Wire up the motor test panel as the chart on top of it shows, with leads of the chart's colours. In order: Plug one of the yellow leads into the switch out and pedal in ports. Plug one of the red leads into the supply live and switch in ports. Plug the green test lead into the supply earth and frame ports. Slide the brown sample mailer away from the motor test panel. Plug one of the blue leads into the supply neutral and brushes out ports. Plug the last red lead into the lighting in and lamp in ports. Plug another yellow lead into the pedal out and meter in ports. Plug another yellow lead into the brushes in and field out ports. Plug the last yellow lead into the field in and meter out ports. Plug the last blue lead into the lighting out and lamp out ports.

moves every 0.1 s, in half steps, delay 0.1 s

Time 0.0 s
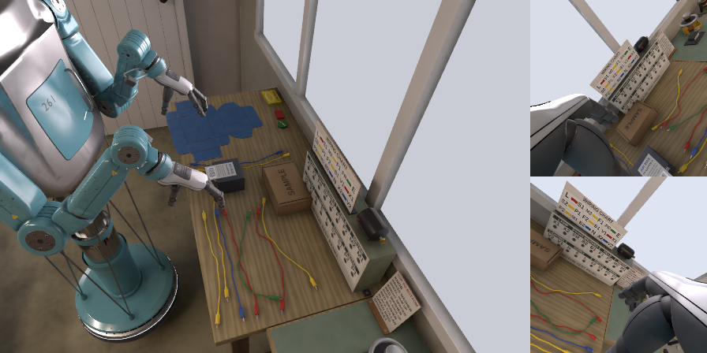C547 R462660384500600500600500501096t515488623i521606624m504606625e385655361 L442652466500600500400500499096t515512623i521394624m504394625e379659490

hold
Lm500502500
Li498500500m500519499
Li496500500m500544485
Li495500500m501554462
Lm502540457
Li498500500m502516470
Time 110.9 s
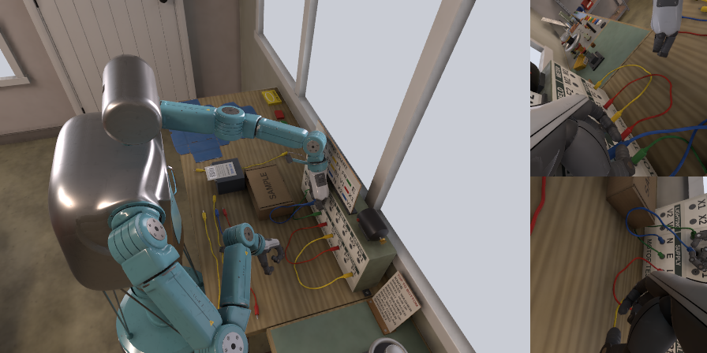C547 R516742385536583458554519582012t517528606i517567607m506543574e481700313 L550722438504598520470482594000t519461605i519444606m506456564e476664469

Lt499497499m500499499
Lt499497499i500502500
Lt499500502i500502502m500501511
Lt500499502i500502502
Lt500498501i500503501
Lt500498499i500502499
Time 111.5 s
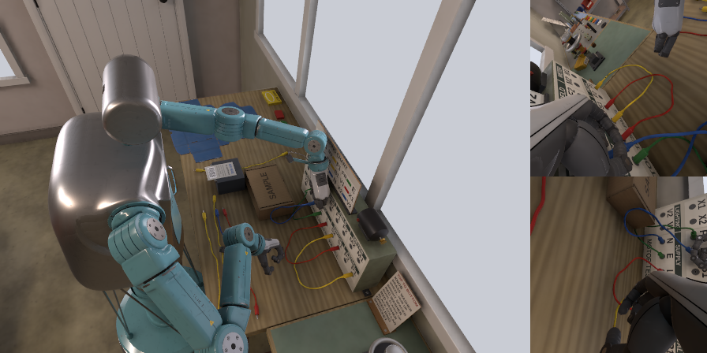C547 R516742385536583458554519582012t517528606i517567607m506543574e481700313 L550722438504598520470482594000t518460606i519446608m506457573e476664468

Lt500495497i501505497m500500498
Li501504498
L500498500504502493500t500499499i500501499
L500498498511502485500t500506500i499493500m500500501
L496498499515502480500t500512502i498488501m500500502
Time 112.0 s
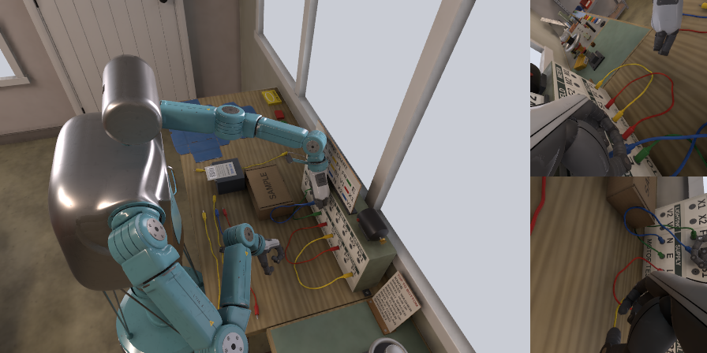C547 R516742385536583458554519582012t517528606i517567607m506543574e481700313 L550722438511596525470479593000t518462606i519444607m507457572e476665474

L495498497518504475500t500511501
L495498497516504475500
L495500497512504481500i500498500m500500501
L497502497512504483500
L497502497514504482500t500501500
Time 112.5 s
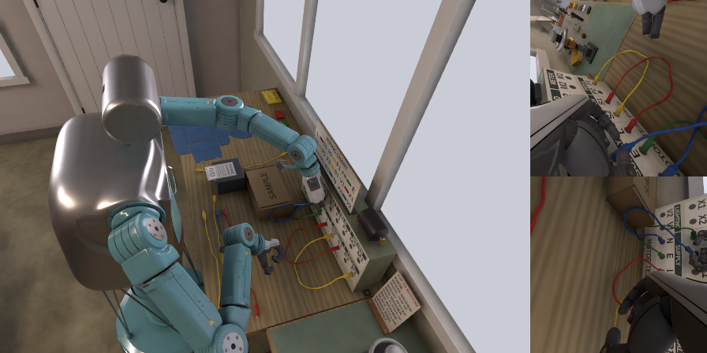C547 R516742385536583458554519582012t517528606i517567607m506543574e481700313 L550721438530588538468472591010t518471607i518435608m507457574e474665485

L497500497514504480500
L496500499514502480500
L496502499512502483500
L498502499512504483500e500490506
L498504499515504478500
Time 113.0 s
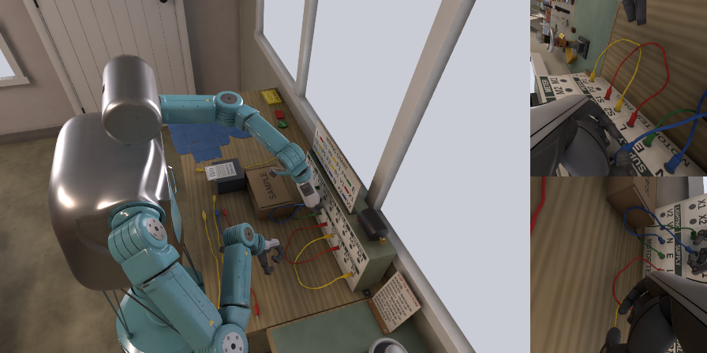C547 R516742385536583458554519582012t517528606i517567607m506543574e481700313 L550721438544577546466467588010t518471607i518435608m507457574e474663488

L496504499518504475500
L495504497517504477500
L497502497514504482500
L500502498508502490500
hold
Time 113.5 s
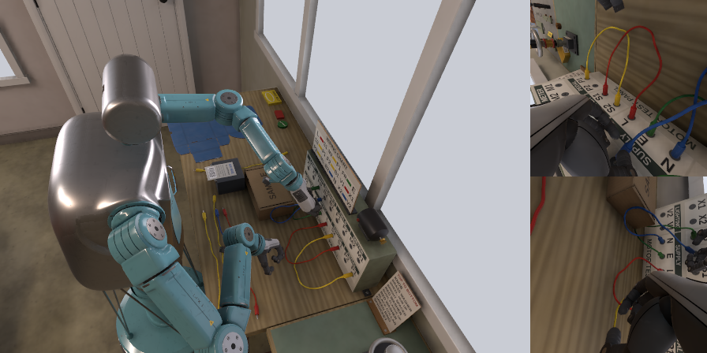C547 R516742385536583458554519582012t517528606i517567607m506543574e481700313 L550721437558562553462463585010t518471607i518435608m507457574e474663488

L500500500
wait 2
L501502504498506500500
L502504508498512500500
L504508509498512500500
L508510508500508502500
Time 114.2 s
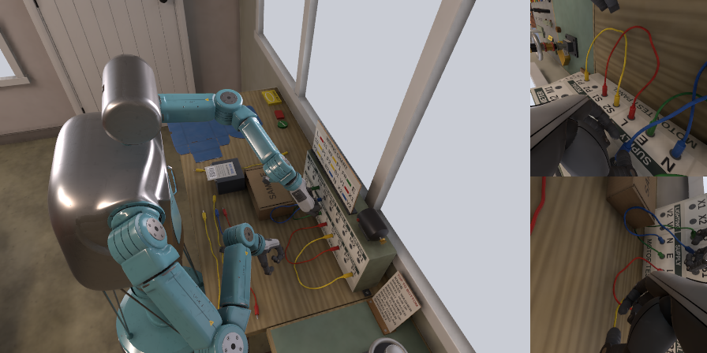C547 R516742385536583458554519582012t517528606i517567607m506543574e481700313 L550722438560562550467463587010t518471607i518435608m507457574e473663491

L510512508
L510510508
L506506507
hold
hold
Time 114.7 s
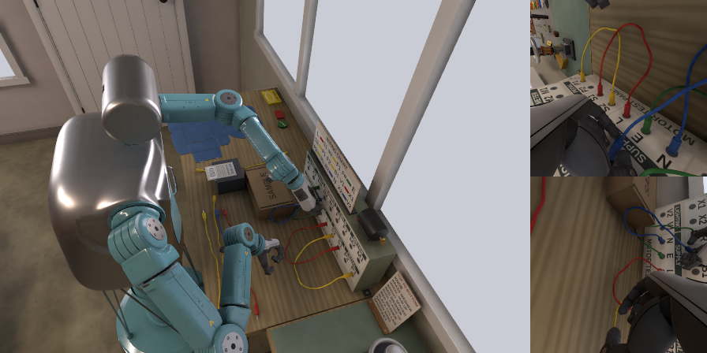C547 R516742385536583458554519582012t517528606i517567607m506543574e481700313 L552724440561563548469463587010t518471607i518435608m507457574e473664490

Lt500495500i500505500
L502500500
Li501505500
Lt500498500i501505500
Li501505500
L500500500t500501499i500502499
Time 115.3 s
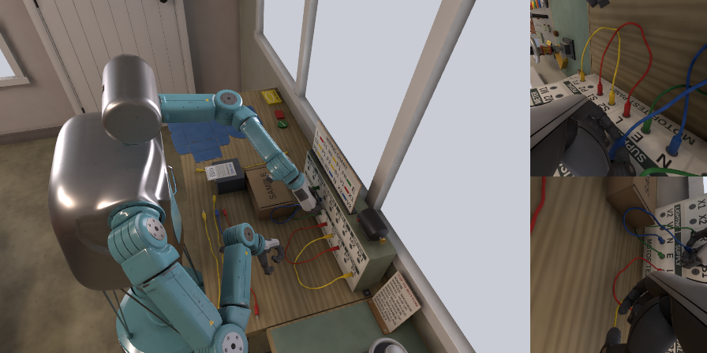C547 R516742385536583458554519582012t517528606i517567607m506543574e481700313 L552724440561563548469463587003t518467607i519442609m507457574e473664490

Lt501496497i501505496m500500498
Lt501491495i501508494m500500497
Lt501490495i501509495m500500497
L502500500t501490496i502511495m500500497
Lt501490496m500500497
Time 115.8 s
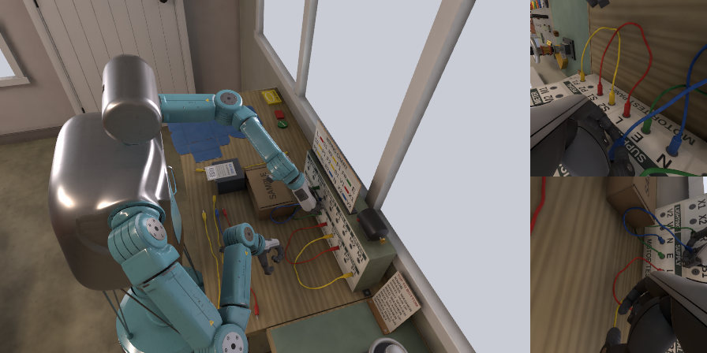C547 R516742385536583458554519582012t517528606i517567607m506543574e481700313 L552724440561563548469463587000t518465605i518443607m507456571e473664490

L500500500500502498500m500500497
Lm500500497
L500500502500500500500
Lm500500497
hold
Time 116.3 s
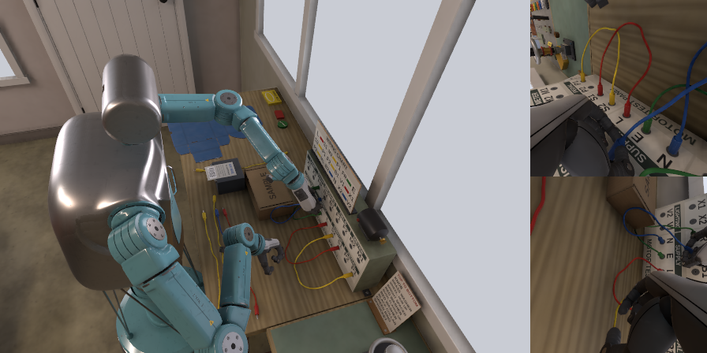C547 R516742385536583458554519582012t517528606i517567607m506543574e481700313 L553725440562563548469463588000t517465606i518444608m507456567e473665491

L500498500498500500500i502511493m500500497
L500496498493498506500
L500496498486496512500
L501494496480494518500m500499499
L501492498474494521500
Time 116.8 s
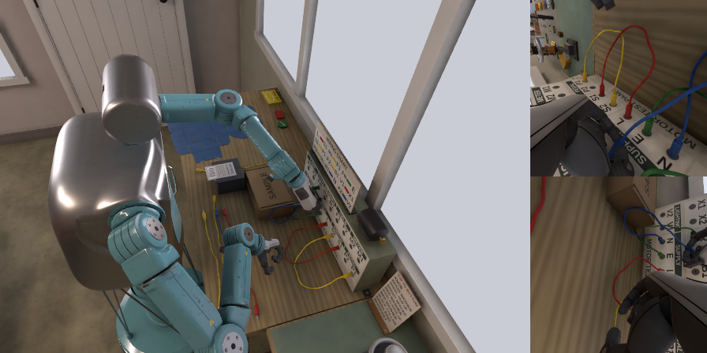C547 R516742385536583458554519582012t517528606i517567607m506543574e481700313 L552724440557569545470467589000t517465606i519444608m507456563e473664491

L499490496473492523500
L500490498473492523500
L501492496471494524500
L501492498472494521500
L500492498478494518500
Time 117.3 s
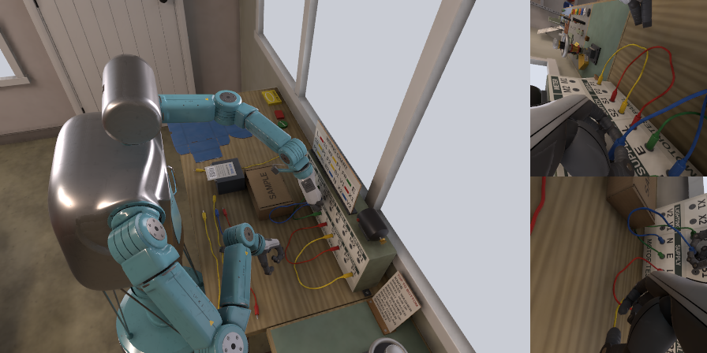C547 R516742385536583458554519582012t517528606i517567607m506543574e481700313 L552723438538588527469484594001t518465606i519444608m507455563e472666491

L500494498485496512500
L500496498491498506500
hold
hold
hold
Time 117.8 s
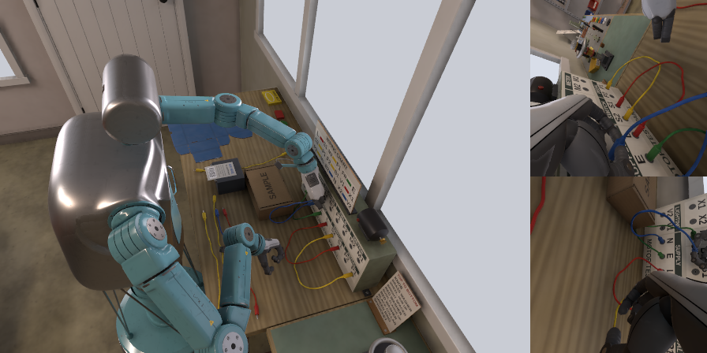C547 R516742385536583458554519582012t517528606i517567607m506543574e481700313 L551722437530593519468491594001t517465606i519444608m507455563e472667491

L500500500500502500500
L502502500500506502500
L504502501500508502500
L507502502
L511500503500502500500
L514500505
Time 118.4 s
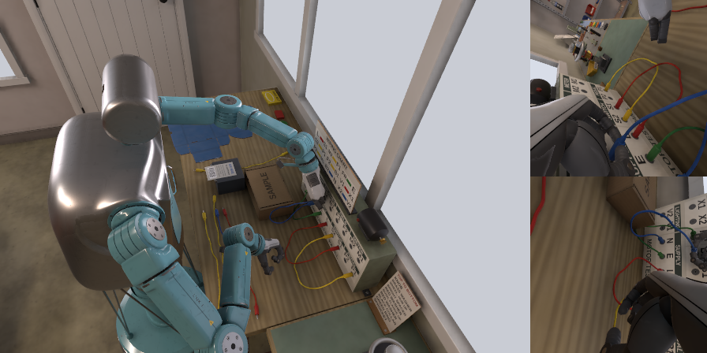C547 R516742385536583458554519582012t517528606i517567607m506543574e481700313 L552722438530594518472491595001t518465606i519444608m507455563e473668489

L511500503
L500500500
hold
hold
hold
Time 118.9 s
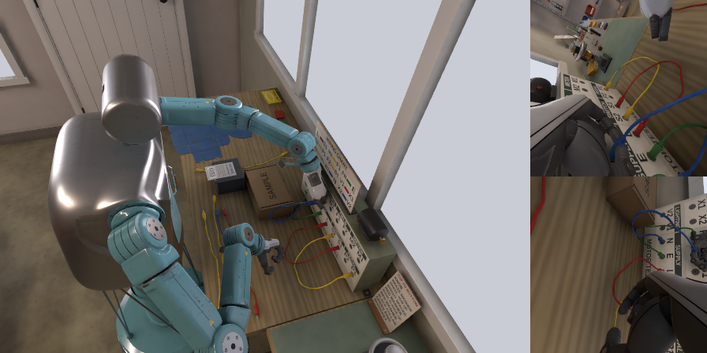C547 R516742385536583458554519582012t517528606i517567607m506543574e481700313 L553722438530594518472491596001t518465606i519444608m507455563e473668488

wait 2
L503500503
L506498507500502500500t501485493i503515490
L511498510t502484491i504517488
L517498510t502482491i504518488
L519498512t501483491i504518487
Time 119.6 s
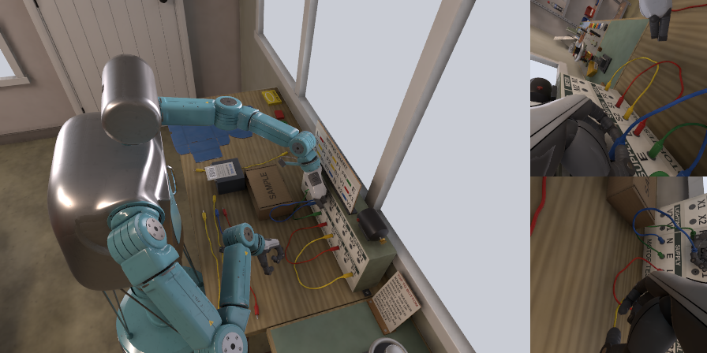C547 R516742385536583458554519582012t517528606i517567607m506543574e481700313 L553722438530594517473491596000t519465605i519444608m507455563e473668487

L520498514
L518496514
L519496518
hold
Lt500483491i504518489
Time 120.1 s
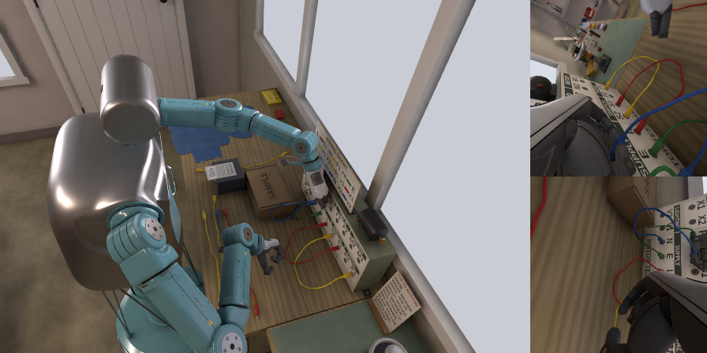C547 R516742384536583458554518582012t517528606i517567607m506543574e481700313 L555722439530594517474491596000t520464605i519444608m507455563e473668485

hold
hold
R504496493500506500500 L514498515500498500500t500491496i502510495
R504490483502512500500 L511498512t499500500i500501500
R505484472503520497500 L506500507t500501500i500499500
R506480466505524497500 L503500503500500500500t499502500
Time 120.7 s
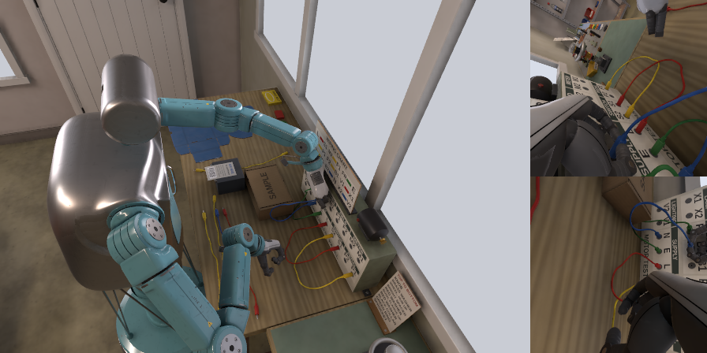C547 R516739380532584456562516576012t517528606i517567607m506543574e480699311 L555722439530594517474491596002t520465605i519441608m507455563e473668486

R504476460505526497500 L496496499t500503501i500499499
R504474460505528497500 L489488497t500503501i500498499
R504476460503528497500 L482470492t499503500i499498499
R507476461503528497500 L475454492500498502500t499500499
R510478467503528497500 L467452500502486500500t499500500i499497500m500501505
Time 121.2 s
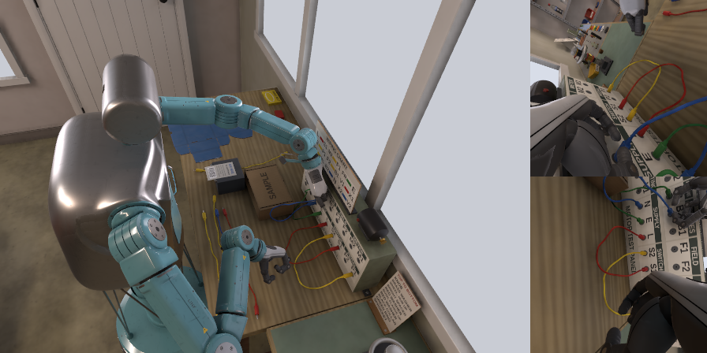C547 R517733371524585453578511561012t517528606i517567607m506543574e478696306 L552716438530594517473491596007t519469605i518439608m507455563e473665490

R515480471505528497500 L463462509501474498500i500498500m500502507
R521482476505528495500 L464480519500466498500t499500501m500501507e484470551
R526482479505528495500 L469494522500462498500m499500506
R531484484503528497500 L473500523501460498500
R534488487503528497500 L473502525501460498500m500499503
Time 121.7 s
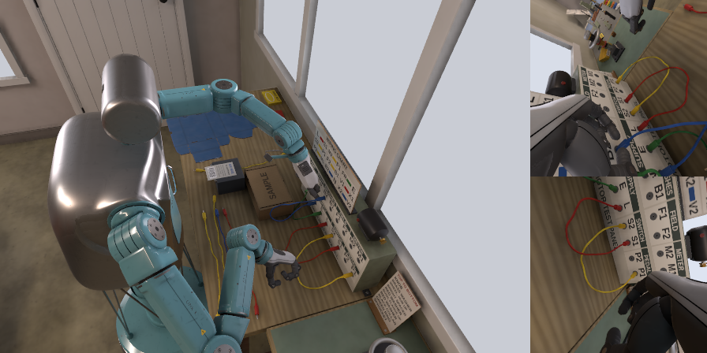C547 R523728364515587452592506539012t517528606i517567607m506543574e480695307 L543711442526593527446491584007t518469606i518437608m506457573e469659502

R537490493505528497500 L474504527500462498500
R540490496505528497500 L474504527500462498500
R543492499505526497500 L475502525501460498500
R548494502505526495500 L475502525501460498500
R550494504505528495500 L475502525501462498500
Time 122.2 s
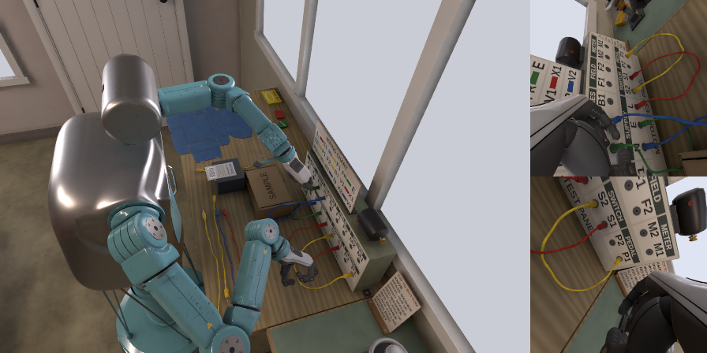C547 R534726364505589454599502515012t517528606i517567607m506543574e484698314 L535712450517592535420492559007t518469606i518437608m506456574e466658506

R549494504503528497500e528502538 L474504527501462498500e498496507
R547494505503526497500e528498536 L474504527501462498500
R544494503505524495500 L476504527501460498500
R536496503505520495500 L476504527501460498500
R525496502501514498500 L475504525501462498500
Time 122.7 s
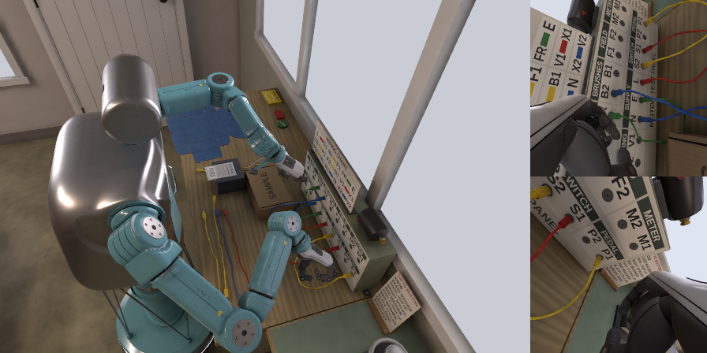C547 R546725365497591458600499491012t517528606i517567607m506543574e490698324 L527713458505591541403495524007t518469606i518437608m506456574e466659508

R513498501 L475506525501462498500
L477506524501462498500
L477508524501462498500
L479510524503462497500
L479514524503462497500e506506490
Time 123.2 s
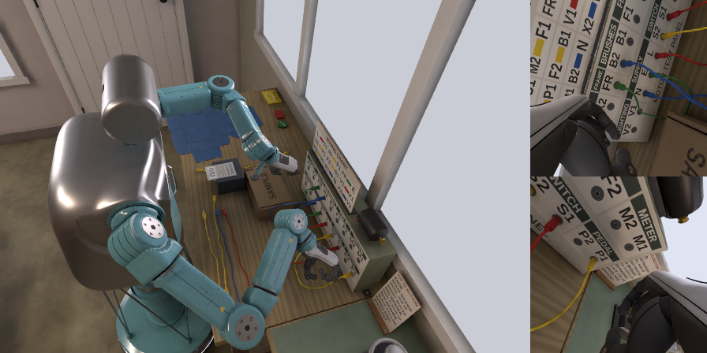C547 R547725365497590457599499489012t517528606i517567607m506543574e491698325 L521714463494591541400497493007t518469606i518437608m506456574e466661507

L481516521501462498500
L483520521501462498500
L484526518501462498500
L485530516501462498500e506516482
L487530516501462498500e510500481
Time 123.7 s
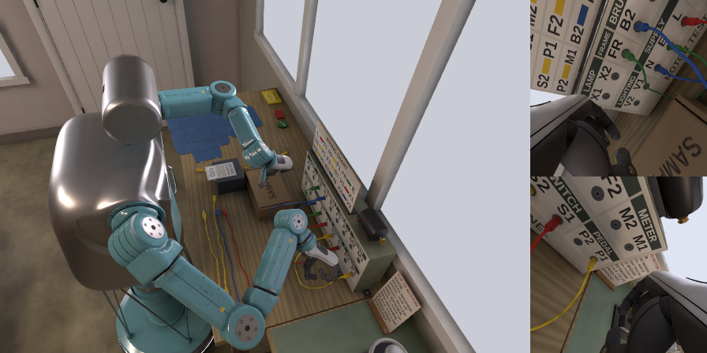C547 R547725365497590457599499489012t517528606i517567607m506543574e491698325 L516720469483591538409500459007t518469606i518437608m506456574e467665504

L491524513501470498500e510490483
L492518510501478498500e509488485
L495510503e504490493
L498504500500496500500
hold
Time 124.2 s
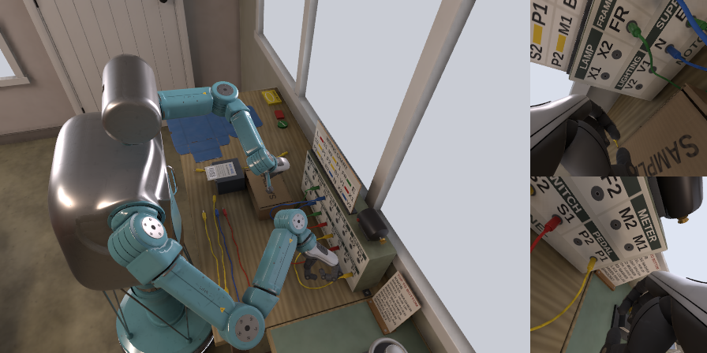C547 R547725365497590457599499489012t517528606i517567607m506543574e491698325 L514724470478591536417502444007t518469606i518437608m506456574e469663501

hold
B499500500
B493500500
R500500500 B482500500
B468500500
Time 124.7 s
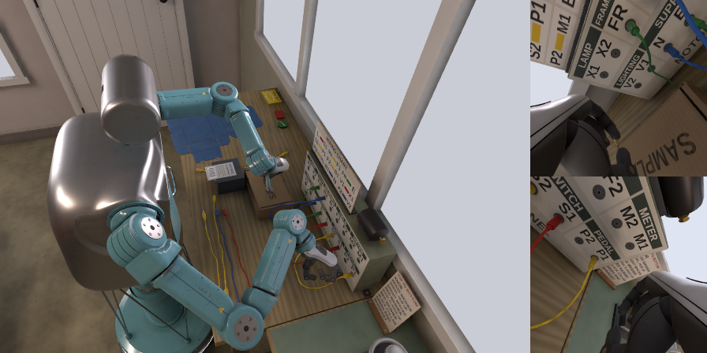C547 R544725364496590457599499489012t517528606i517567607m506543574e488698324 L512725470477591535417501444007t518469606i518437608m506456574e466663500

B456500500
B448499499
B442499499
B438500500
B438500500
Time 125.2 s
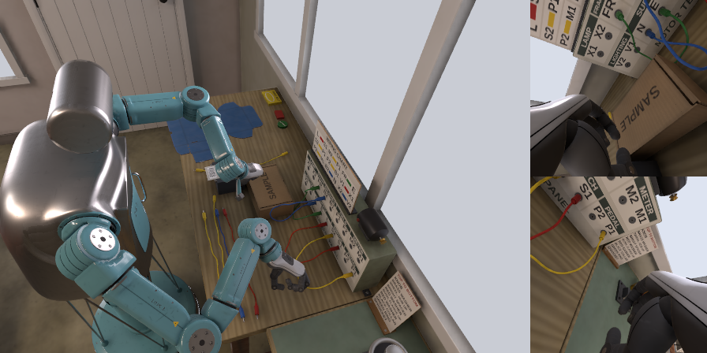C547 R516725355496590457599499489012t517528606i517567607m506543574e460698315 L484725461477591536417501444007t518469606i518437608m506456574e438663491

B441500500
B448500500
B456499499
B467499499
B479500500
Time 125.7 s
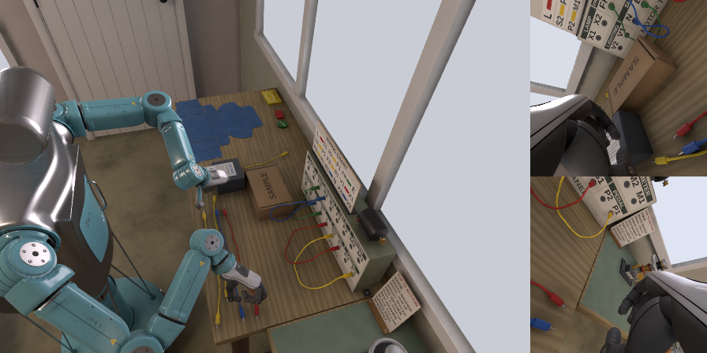C547 R490724347497590458599498489012t517528606i517567607m506543574e435698307 L458724452478591536417502444007t518469606i518437608m506456574e413663483

hold
hold
hold
hold
hold
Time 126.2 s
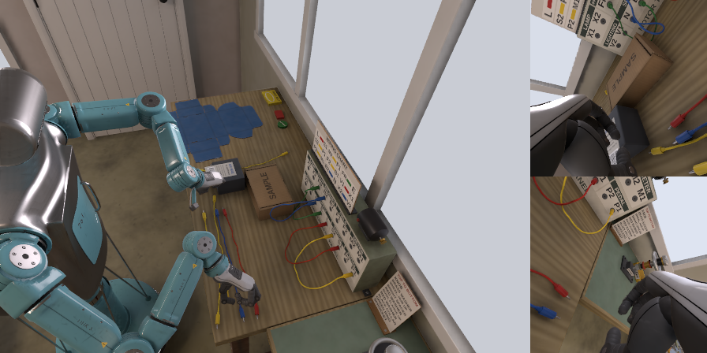C547 R489725347497590457599499489012t517528606i517567607m506543574e433698307 L457725452477591536417501444007t518469606i518437608m506456574e411663483

hold
hold
R513522511 L514522497t499504500i499497500
R528546522 L527546493
R543570532 L542570487
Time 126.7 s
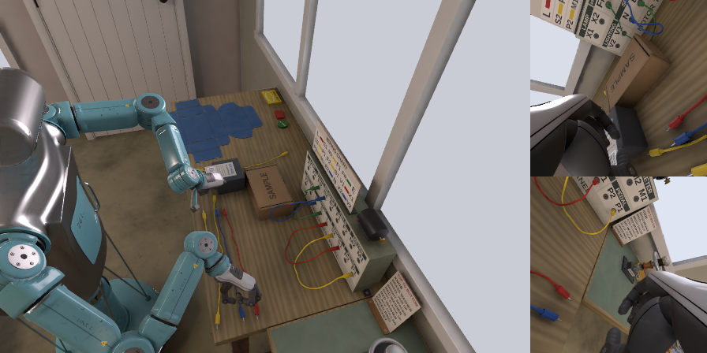C547 R491729349496590457599499489012t517528606i517567607m506543574e433699310 L459729451477591536417501444011t518472606i517435608m506456574e412666480

R551578539 L548580486i500499500
R544570534 L542572487
R532552527501500498500 L531552492
R518528514 L517528496
hold
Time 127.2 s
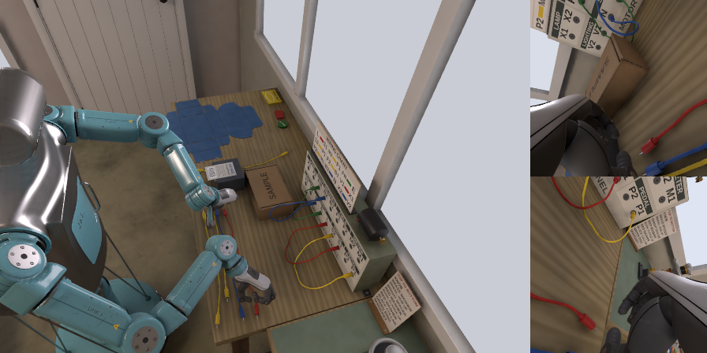C547 R501745356496590458599499488012t517528606i517567607m506543574e434703321 L469745449477591536417501444013t517472606i517434608m506456574e413675470

hold
hold
R498518500 L498518499498500500500e501502496
R499538502 L498536499499502502500
R498552500 L498550499499502504500
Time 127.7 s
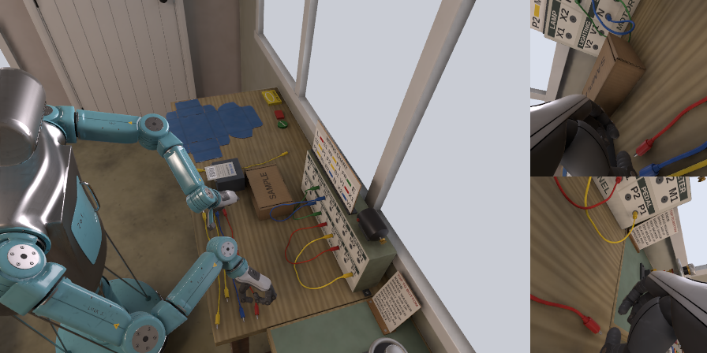C547 R501750357497591458599498489012t517528606i517567607m506543574e433704321 L468750449476591535417500445013t517472606i517434608m506456574e413676469

R500554500 L498554500
R499546502 L498546500498500500500
R498532500 L500532500
R500516500 L500516502
hold
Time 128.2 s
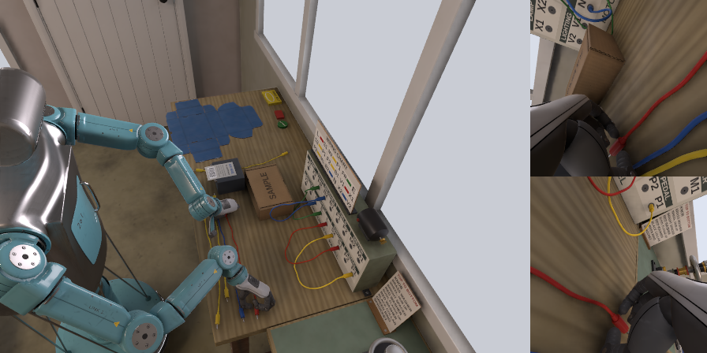C547 R500758357497591458599498489012t517528606i517566607m506543574e431707323 L468758449476591534417499445012t517472606i517434608m506456574e412682465

R500504500
hold
Rt501499501
R500506500t501504501i500496501 L499506502t501496501i501505500
R500508500 L499510502
R500510500t501504500i501495500 L499512502i500505500
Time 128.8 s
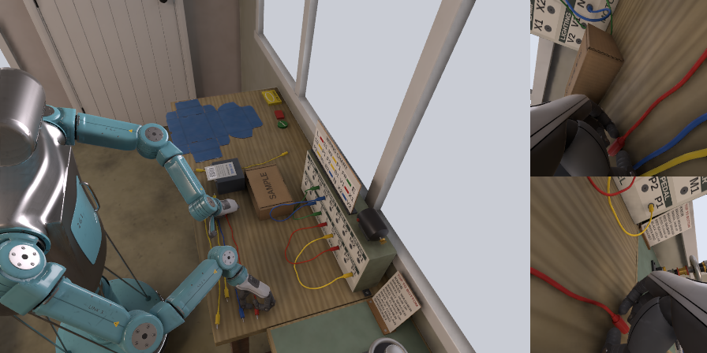C547 R501758357497591458599498489010t517529606i517565608m506543574e431707323 L468758449476591534417499445010t517470606i518436607m506456574e412682465

Rt501503500i501495500 Lt500497500i500504500
Li500504501
Ri500496500 Lt500498500i500504501
Rt501502501i500496501 Lt500497500i500504501
Rt501503501i500496501 Lt500499499i500502500
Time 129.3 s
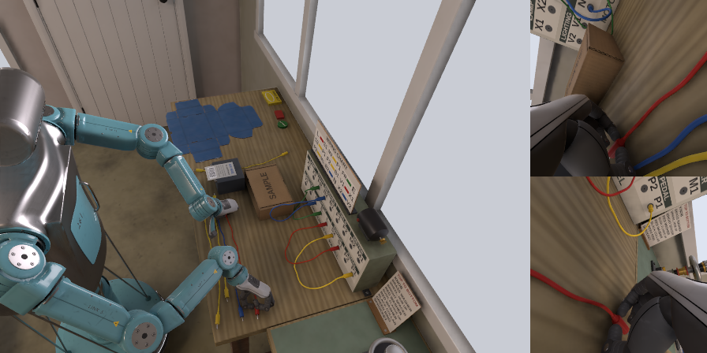C547 R501758357497591458599498489004t517532606i518560607m506543574e431707323 L469758449477591534417500444004t517467606i518441607m507456574e412682465

Rt501501501i500500501 Lt501492496i501508496m500500498
Rt501504498i501496498m500500499 Lt502486493i503513493m500500497
Rt502510494i502490494m500500497 Lt502485493i503514493m500500497
Rt503514492i503486492 Lm500500497
Rm500500497 Lm500500497
